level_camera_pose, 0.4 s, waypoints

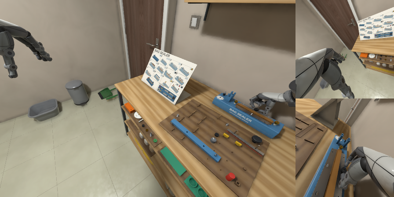R 651 497 487, 0 100 3, -37 -3 93, 13, tips 16 30 122, 18 71 124, 6 47 80, -11 43 71. L -374 158 357, 0 100 0, -6 0 -100, 104, tips 9 10 133, 25 -112 135, 6 -113 135, -11 -113 131. Base. Camera 572, 0 65 76, 100 0 0
R663624372500600503463497593013t500500500i500500500m500500500r500500500 L407539339500600500494500400104t500500500i500500500m500500500r500500500 B500500500

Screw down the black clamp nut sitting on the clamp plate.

R662624372498600502435497576013i500501500 L407540339
